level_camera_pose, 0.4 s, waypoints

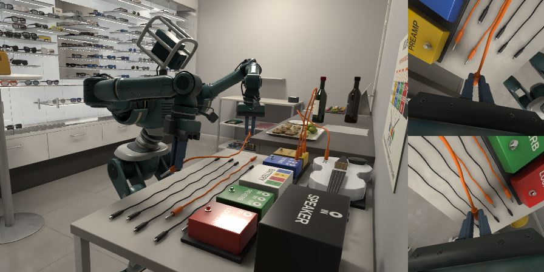R -62 240 732, -11 99 -10, 57 -2 -82, 12. L 203 239 1191, 4 99 13, -99 2 15, 12. Base. Camera 1179, 1 22 98, 100 -4 0
R485560433489599490557498418012 L551560548504599513401502515012 B500500500

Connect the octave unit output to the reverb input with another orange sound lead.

R488555433504600499538497408000 L552555543502600495400502496000
